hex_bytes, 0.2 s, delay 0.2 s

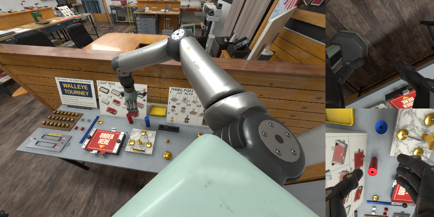R -188 548 496, 1 100 0, 7 0 -100, 59, tips 0 -39 145, 23 38 147, 0 37 147, -23 38 147. L -554 559 -63, 1 100 0, -66 0 75, 56, tips 0 37 145, 23 -95 136, 0 -36 147, -23 -95 136. Base. Camera 780, 0 75 66, 100 -1 0

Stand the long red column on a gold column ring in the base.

8088017FD8008008008728008008008008008008008008008008008007FA7FA7FB8008008008E28008008008008008008008008008008008008BC8907CC
